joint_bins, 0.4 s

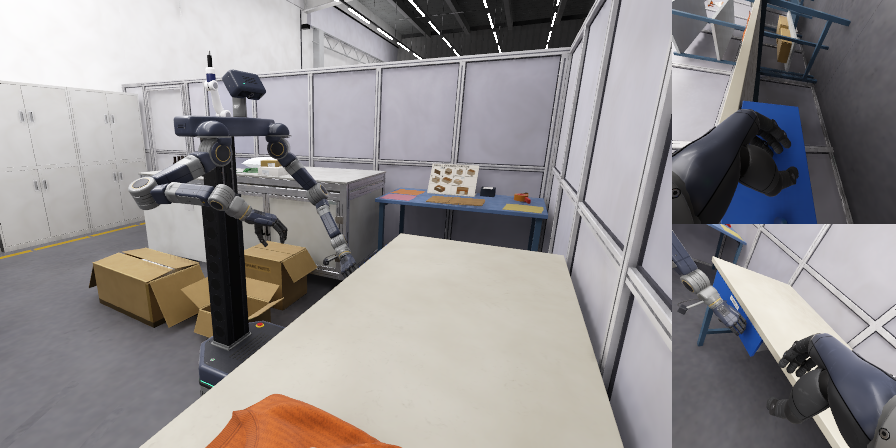R joints 102 64 -100 107 101 -50 -45, 406 -285 964, 14 24 -96, 75 60 26, 44, tips 15 17 124, 21 77 125, 4 76 125, -12 77 122, -27 79 109. L joints 27 38 -99 38 16 18 -15, 581 71 689, 67 -2 -74, -20 96 -20, 27, tips 15 -26 124, 21 -68 125, 4 -68 125, -13 -68 121, -29 -70 110. Torso joints 639. Base. Camera 1167 -1269 1346, -44 86 -25, 89 46 1

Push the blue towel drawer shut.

127 128 128 128 128 128 128 117 128 128 128 128 128 128 128 128 128 128 128 128 128 128 128 123 129 130 123 129 130 130 72 128 128 128 128 128 128 128 128 128 128 128 128 128 128 128 128 128 128 128
